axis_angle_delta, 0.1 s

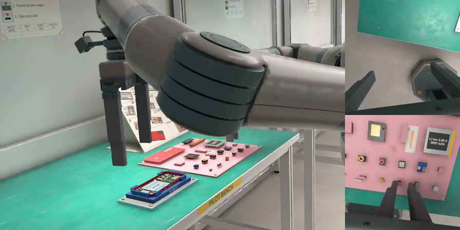R 448 -386 67, 0 0 -100, -33 -94 0, 24. L 528 320 247, 0 0 -100, 0 -100 0, 128. Camera 233 1052 476, 27 -94 -22, -96 -26 -7

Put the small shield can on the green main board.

right position: -2.9 -6.3 -0.5; rotation: -0.81 0.57 -0.08 0.4
left position: 0.0 0.0 0.0; rotation: -0.28 0.93 0.24 0.1
